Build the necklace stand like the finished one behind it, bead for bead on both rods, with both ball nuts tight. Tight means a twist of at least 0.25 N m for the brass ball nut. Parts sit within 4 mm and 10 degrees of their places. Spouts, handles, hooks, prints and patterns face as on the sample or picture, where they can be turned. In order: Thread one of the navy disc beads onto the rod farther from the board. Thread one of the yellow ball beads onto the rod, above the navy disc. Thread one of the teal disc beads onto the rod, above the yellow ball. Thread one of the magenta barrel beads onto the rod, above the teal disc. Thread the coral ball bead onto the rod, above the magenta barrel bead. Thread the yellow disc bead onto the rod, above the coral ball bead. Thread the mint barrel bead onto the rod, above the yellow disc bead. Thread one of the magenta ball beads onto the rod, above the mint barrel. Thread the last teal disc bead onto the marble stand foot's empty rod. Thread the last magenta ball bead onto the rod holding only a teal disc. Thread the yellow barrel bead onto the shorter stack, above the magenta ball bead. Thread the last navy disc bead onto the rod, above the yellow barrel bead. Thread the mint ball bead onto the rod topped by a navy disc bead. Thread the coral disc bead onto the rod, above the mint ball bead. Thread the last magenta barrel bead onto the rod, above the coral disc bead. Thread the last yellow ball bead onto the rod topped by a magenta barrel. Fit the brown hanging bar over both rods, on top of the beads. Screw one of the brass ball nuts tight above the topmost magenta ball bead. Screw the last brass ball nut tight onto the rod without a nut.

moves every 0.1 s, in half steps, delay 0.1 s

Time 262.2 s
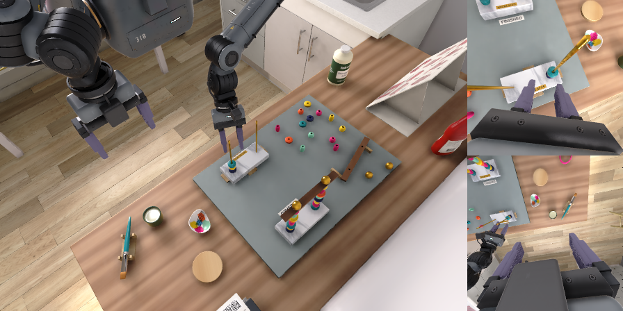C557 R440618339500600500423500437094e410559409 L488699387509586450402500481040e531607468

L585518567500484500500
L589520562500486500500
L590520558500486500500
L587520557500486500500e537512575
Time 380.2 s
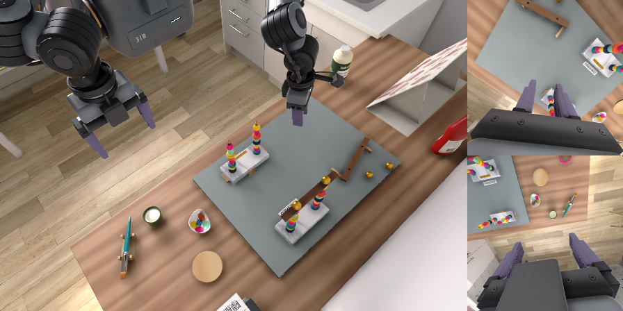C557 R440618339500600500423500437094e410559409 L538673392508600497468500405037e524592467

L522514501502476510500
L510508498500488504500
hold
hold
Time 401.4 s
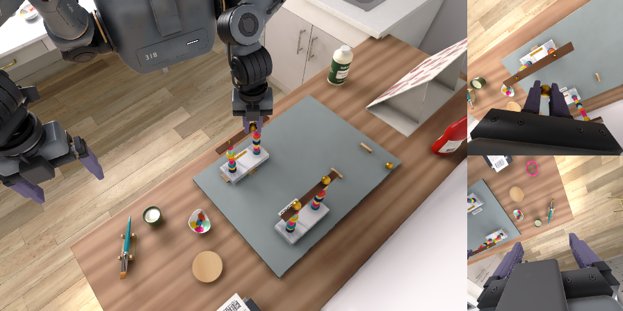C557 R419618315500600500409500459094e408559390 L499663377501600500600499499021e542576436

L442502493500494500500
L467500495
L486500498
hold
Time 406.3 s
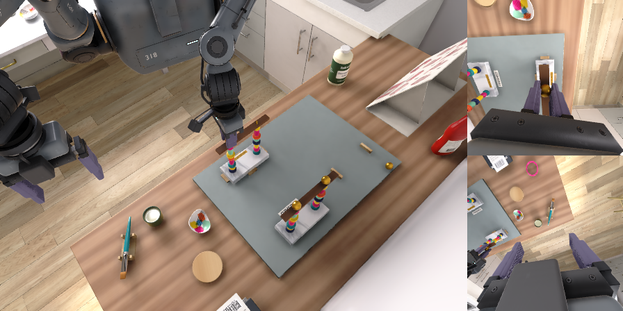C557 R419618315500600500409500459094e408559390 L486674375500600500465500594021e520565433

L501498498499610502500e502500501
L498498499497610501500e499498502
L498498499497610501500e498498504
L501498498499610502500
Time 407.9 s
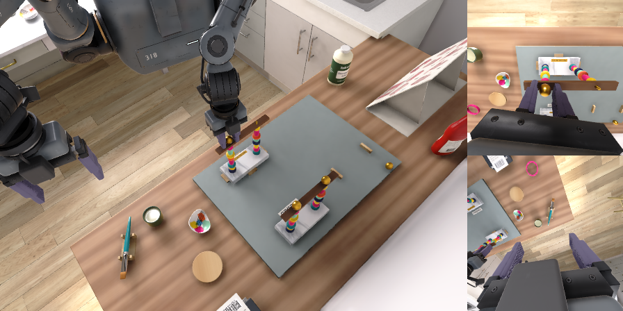C557 R419618315500600500409500459094e408559390 L485674375500600500588500548031e518563435

L500502500500454500500
L500500500500412500500
L502500501500396500500
L501500498500392500500
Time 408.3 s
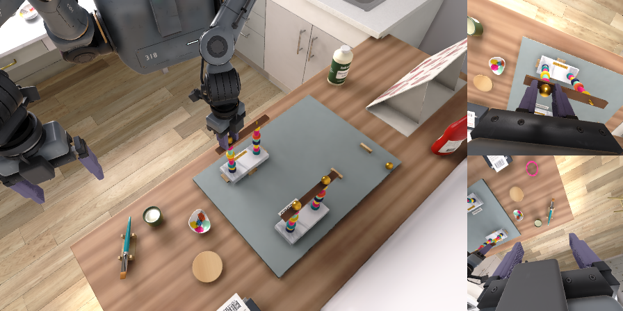C557 R419618315500600500409500459094e408559390 L485674375500600500558500581031e521565434

L500500500500392500500e522518490
L500500500500392500500
L500500500500392500500
L500500500502390501500
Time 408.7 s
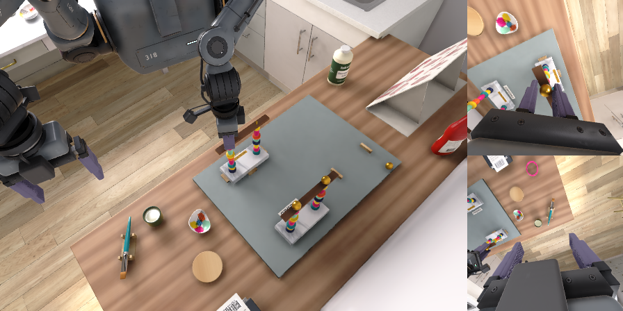C557 R419618315500600500409500459094e408559390 L486674375500600499480501598031e526569431

L500500500502390501500e517520490
L500502500500392500500
L500500500500392500500
L500500500500392500500
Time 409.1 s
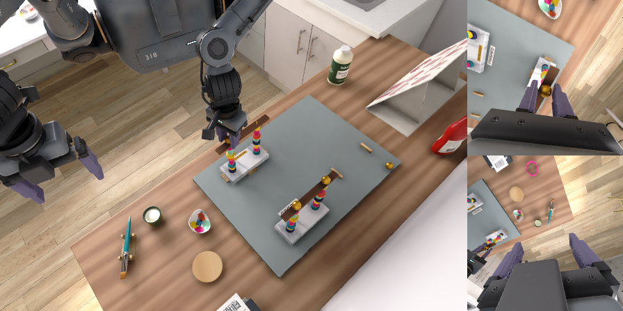C557 R419618315500600500409500459094e408559390 L486674375500600500414500551031e531574429

L500500500500392500500e513520490
L500502500500392500500
L500500500500392500500
L500500500502392501500e508520491
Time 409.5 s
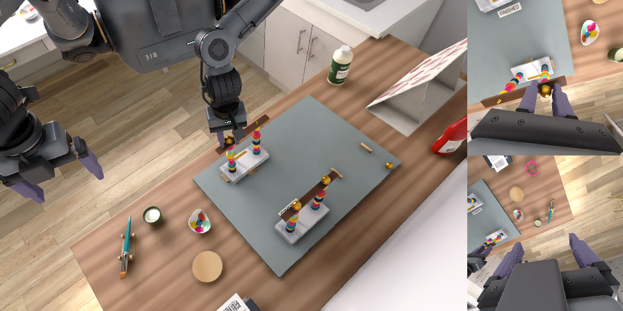C557 R419618315500600500409500459094e408559390 L486674375500600499404499471031e535579427

L500500500502390501500
L500500500500392500500
L500500500501392498500e502506496
L500500500501390498500e496496500
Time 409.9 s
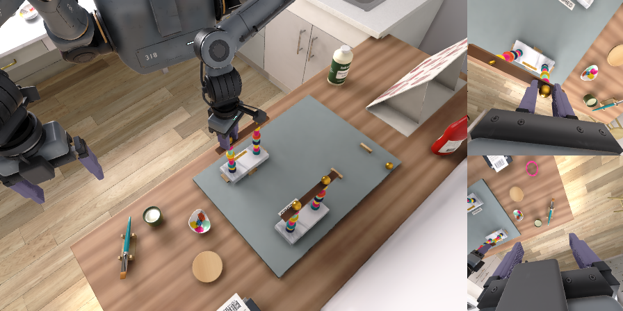C557 R419618315500600500409500459094e408559390 L486674375500600500456499410031e538584425

L498500499500390500500
L500500500500392500500e500498500
L500500500500392500500e497494501
L500500500500390500500e503502499
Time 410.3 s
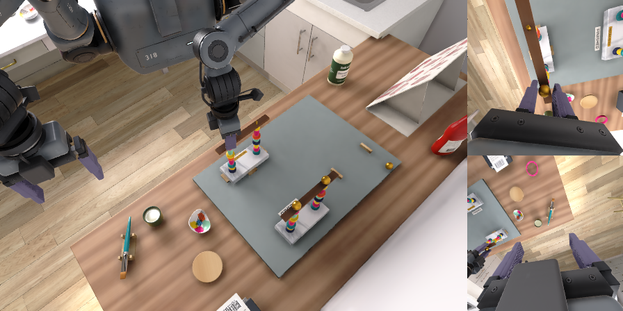C557 R419618315500600500409500459094e408559390 L486674375500600500537499407031e537584425

L500502500501390503500e501500503
L500500500499392502469
L500500500500392500500e507514494
L500500500502398501500e502508494
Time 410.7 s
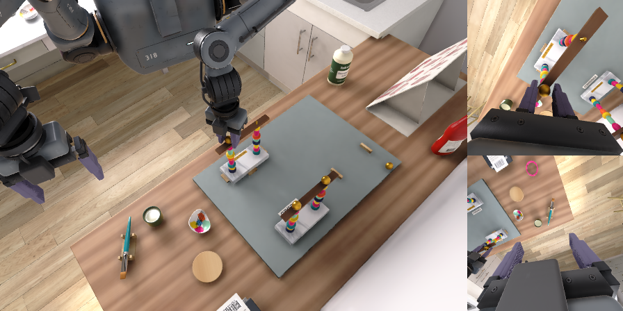C557 R419618315500600500409500459094e408560390 L486674375500600499594500465031e538585425

L500500500500436500500
hold
L500500500500498500500
hold
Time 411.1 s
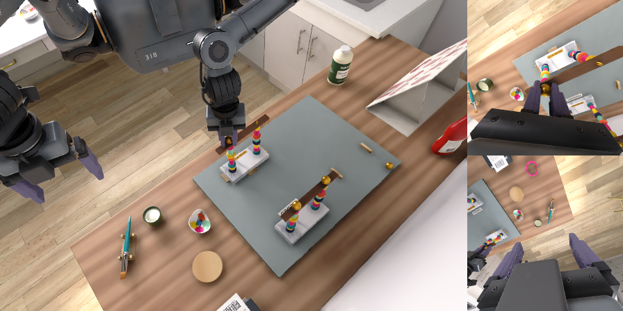C557 R419618315500600500409500459094e408559390 L485674375500600500600500503021e538586424

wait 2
L500500500500546500500e493488506
L500500500500592500500
L500500500500608500500e488476508
L500500500500610500500
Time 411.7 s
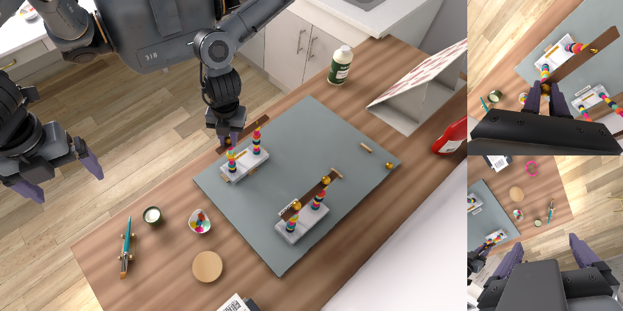C557 R419618315500600500409500459094e408560390 L485674375500600500595500469021e537584425

L502500501500610500500
L503500499500608500500e484478511
L503500499498608499500
L502500501498610499500
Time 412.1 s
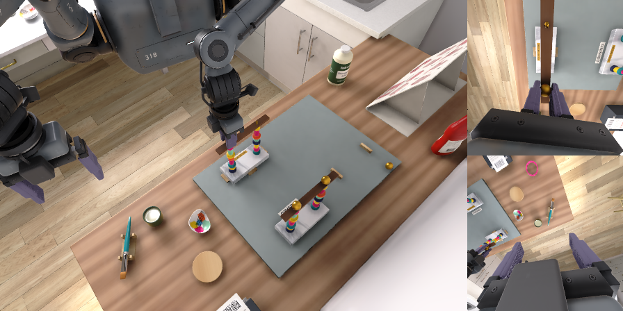C557 R419618315500600500409500459094e408559390 L485674375500600500541500409021e534579427

L503500499498610499500e481474509
L503500499498608499500
L501500498498608499500
L501500498498610499500e479476513
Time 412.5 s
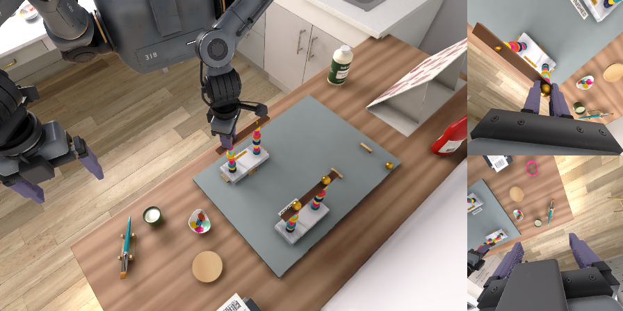C557 R419618315500600500409500459094e408559390 L485674375500600501460500408021e531574429

L501500498497610501500
L501500498497610501500
L501500498497608501500e476476511
L501500498497608501500
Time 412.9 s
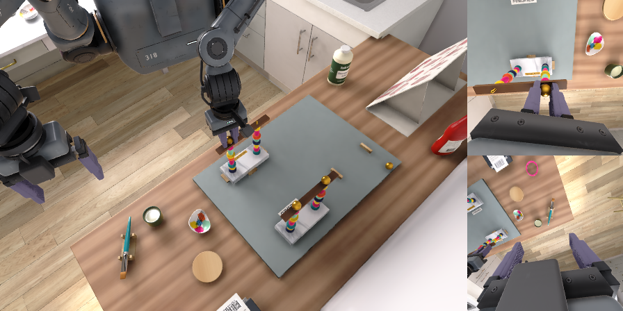C557 R419618315500600500409500459094e408559390 L486674375500600501405500468021e526569431

L499500497497610501500
L499500497497610501500e489492506
L499500497497610501500e497498503
L499500497499610502500e503502499
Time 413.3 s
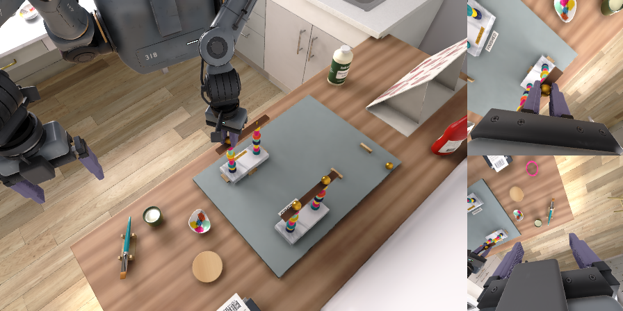C557 R419618315500600500409500459094e408559390 L486674375500600500412500548021e521565433

L499500497499610502500e500500500
L498500499500608500500e500500500
L498500499500608500500e504502500
L500500500500610500500e500500500
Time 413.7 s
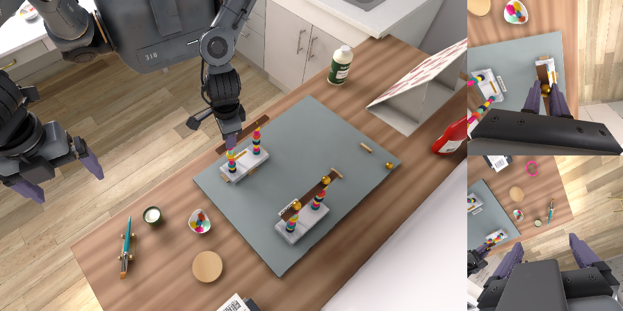C557 R419618315500600500409500459094e408559390 L486674375500600500477500597021e521565433

L500500500500610500500e500498500
L500500500500610500500
L500500500500608500500
L500500500500602500500
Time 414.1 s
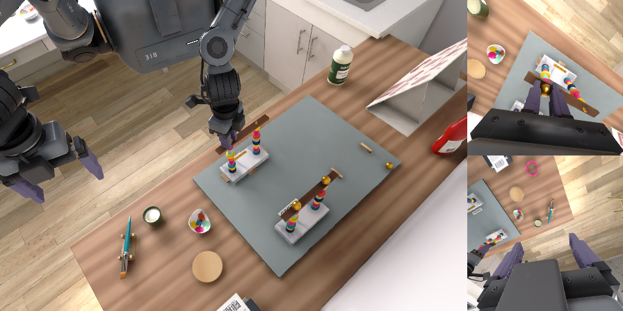C557 R419618315500600500409500459094e408559390 L486674375500600500557500582021e520565433

L500500500500564500500
hold
hold
L502500501500500500500
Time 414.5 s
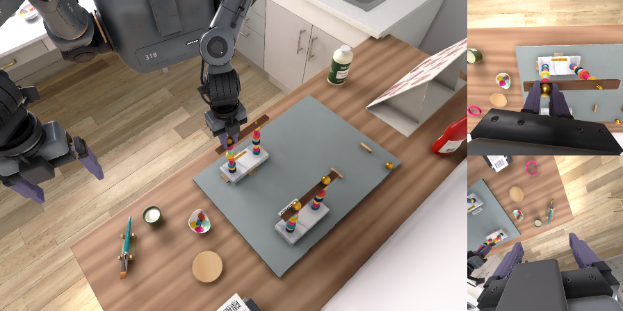C557 R419618315500600500409500459094e408559390 L485674375500600500589500546021e517562434

hold
L502500501500500500510
hold
hold
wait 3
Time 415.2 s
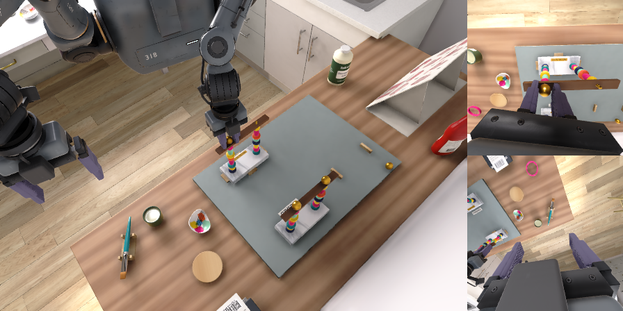C557 R419618315500600500409500459094e408559390 L486674375500600500589500546031e517562434

L498500499500492500500
L498500499500454500500
L500500500500412500500
L500500500500394500500
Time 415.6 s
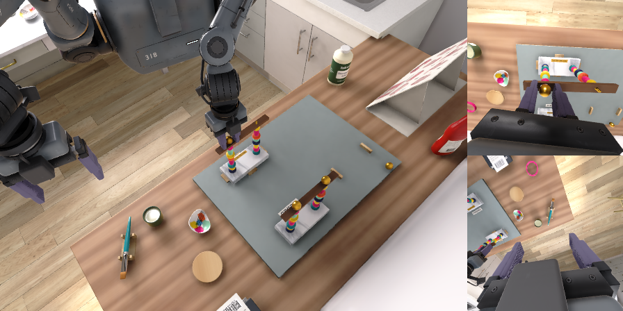C557 R419618315500600500409500459094e408559390 L486674375500600500581500559031e518563434

L500500500500392500500
L500500500500392500500
L500500500500392500500
L500500500500392500500
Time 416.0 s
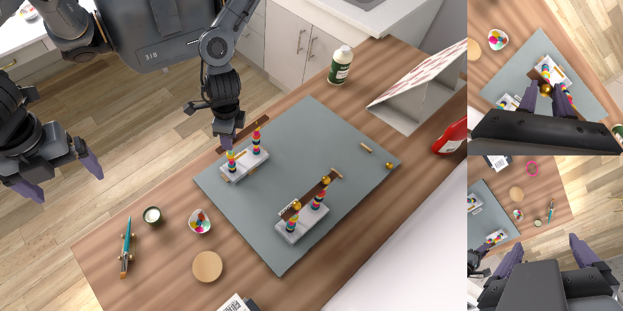C557 R419618315500600500409500459094e408559390 L486674375500600500513500599031e525568432

L500500500500392500500
L500500500500390500500e518520493
L500500500500390500500
L500500500500390500500
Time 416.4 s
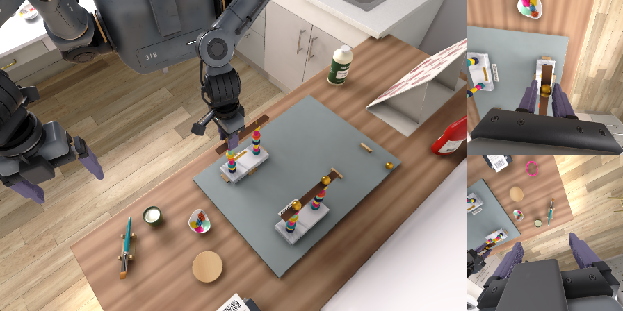C557 R419618315500600500409500459094e408559390 L486674375500600500435500576031e530573429

L500500500500392500500
L500500500500392500500e515518491
L500500500500392500500
L500500500500390500500
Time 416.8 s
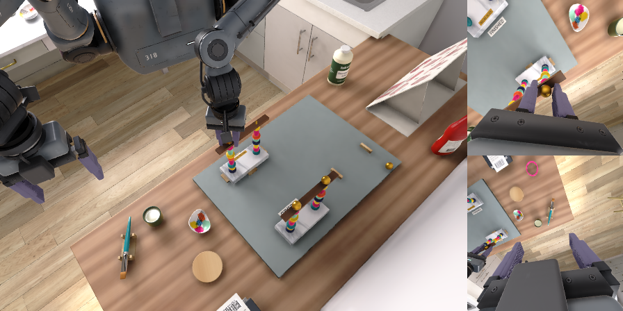C557 R419618315500600500409500459094e408559390 L486674375500600500400500504031e534578427

L500502500502390501500e512522492
L500500500502392501500
L500498500500392500500
L500500500500390500500e507514494
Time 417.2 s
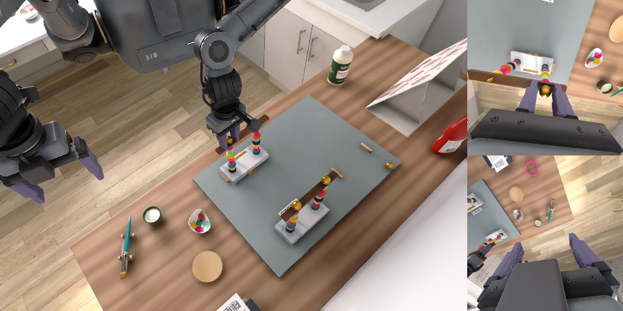C557 R419618315500600500409500459094e408559390 L486674375500600500430500429031e537583425

L500500500500390500500e497496501
L498500499500392500500
L500500500500392500500e496496500
L500500500502392501500e497494501
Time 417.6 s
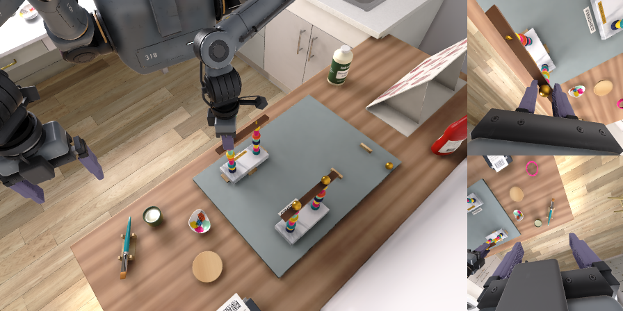C557 R419618315500600500409500459094e408559390 L486674375500600499506499400031e538585425

L500500500502392501500e501502498
L500500500500390500500e500500500
L500500500500390500469
L500500500500392500500e506512496
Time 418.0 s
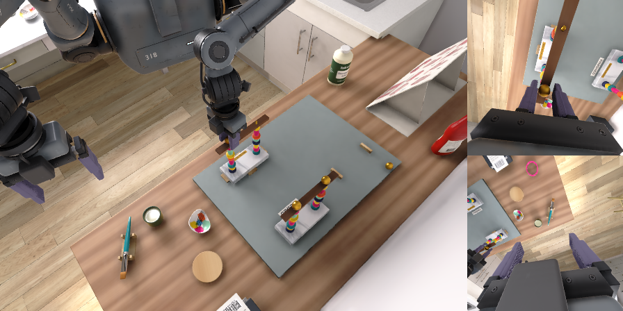C557 R419618315500600500409500459094e408559390 L486674375500600500578500437031e537584425

L500500500500398500500e497496501
L500500500500436500500
Le497492503
hold
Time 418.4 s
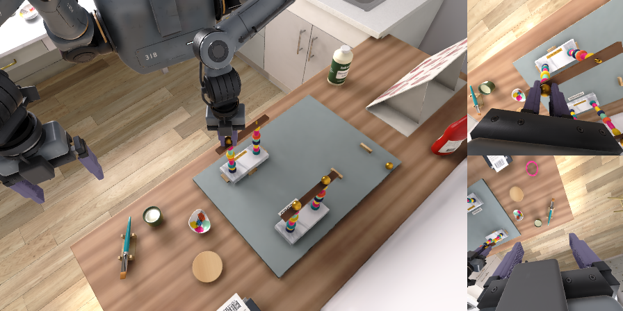C557 R419618315500600500409500459094e408559390 L485674375500600499600500500021e538585425

hold
hold
hold
L502500501500546500500
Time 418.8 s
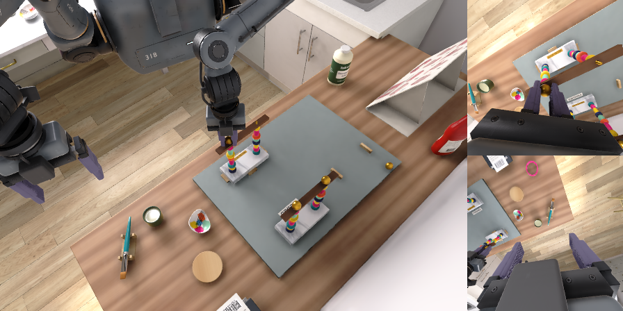C557 R419618315500600500409500459094e408559390 L485674375500600499600500501021e537584425

L502500501500592500500
L502500501500608500500e485478509
L500500500500610500500
L502500501500610500500
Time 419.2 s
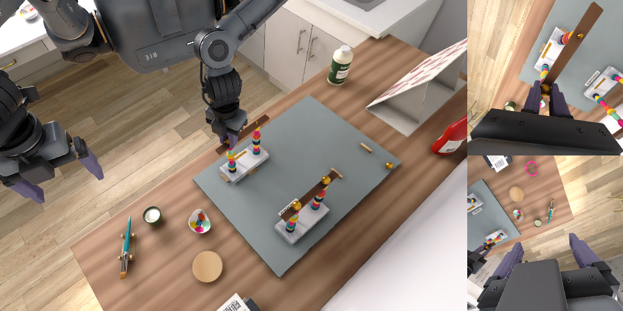C557 R419618315500600500409500459094e408559390 L485674375500600500580500440021e536581426

L502500501500608500500e483474510
L502500501498608499500
L500500500498610499500
L502500501498610499500e478476510
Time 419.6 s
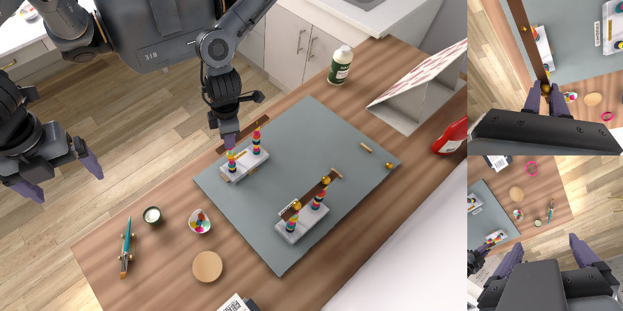C557 R419618315500600500409500459094e408559390 L485674375499600500510500400021e533576428

L503500499498610499500
L503500499498610499500
L501500498498608499500e476478509
L501500498498608499500
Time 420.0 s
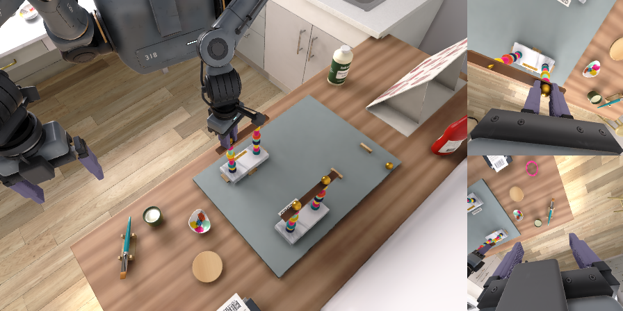C557 R419618315500600500409500459094e408559390 L485674375499600501433500426021e528571430

L501500498498610499500
L501500498498610499500e473476512
L500500500497610501500
L501500498497608501500e491492505
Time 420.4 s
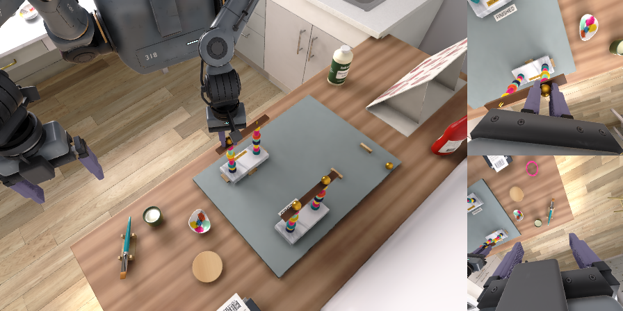C557 R419618315500600500409500459094e408559390 L486674375500600501400500500021e523567432

L501500498497608501500e504502500
L501500498499610502500e504500502
L500500500499610502500e502500501
L500500500497610501500e499498502
